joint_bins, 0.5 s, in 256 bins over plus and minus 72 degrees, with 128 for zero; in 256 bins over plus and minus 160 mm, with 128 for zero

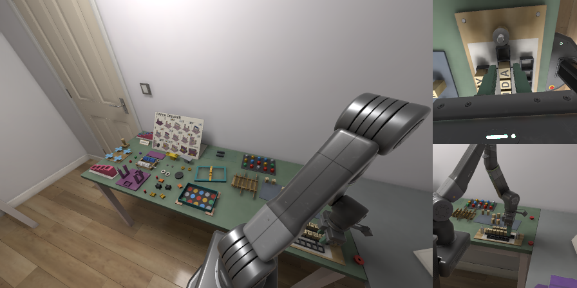R joints 42 46 106 0 28 -133, 314 -319 42, 0 0 -100, -100 -2 0, 27. Torso joints 475. Base. Camera -87 27 751, 75 27 -60, 34 -94 0

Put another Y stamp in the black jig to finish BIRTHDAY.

116 117 126 128 141 163 62 128 128 128 128
